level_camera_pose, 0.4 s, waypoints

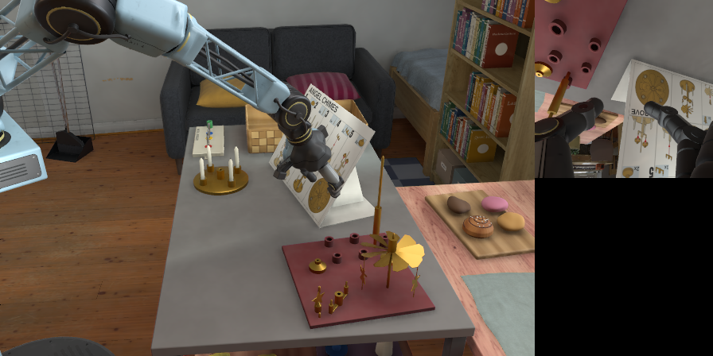R 123 635 1139, 33 88 35, -61 -8 79, 59, tips 0 -42 176, 30 125 157, 0 40 178, -30 124 157. Camera 798, -1 48 88, 100 2 0
R531659535533588535439492579059t500500500i500500500m500500500r500500500

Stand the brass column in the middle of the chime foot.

R555659511536584539435493575059m500500501
